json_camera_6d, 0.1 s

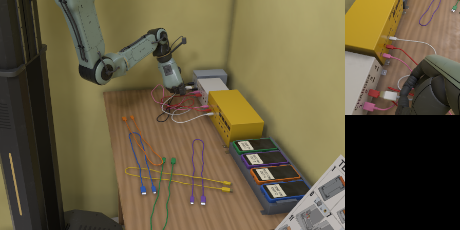R 47 -115 1738, 34 43 83, 10 87 -49, 0, tips 22 49 129, 25 65 132, 8 54 76, -13 52 67. Base. Camera 830, 5 -87 -49
{"arm": {"position": [0.047, -0.115, 1.738], "rotation": [0.934, -0.252, -0.255, 0.101, 0.867, -0.488], "gripper": 0.000, "thumb": [0.022, 0.049, 0.129], "index": [0.025, 0.065, 0.132], "middle": [0.008, 0.054, 0.076], "ring": [-0.013, 0.052, 0.067]}, "base": [0.000, 0.000, 0.000]}

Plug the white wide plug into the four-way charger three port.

{"arm": {"position": [0.064, -0.085, 1.736], "rotation": [0.931, -0.254, -0.262, 0.102, 0.870, -0.482], "gripper": 0.000, "thumb": [0.026, 0.069, 0.116], "index": [0.030, 0.045, 0.118], "middle": [0.008, 0.053, 0.077], "ring": [-0.013, 0.052, 0.067]}, "base": [0.000, 0.000, 0.000]}
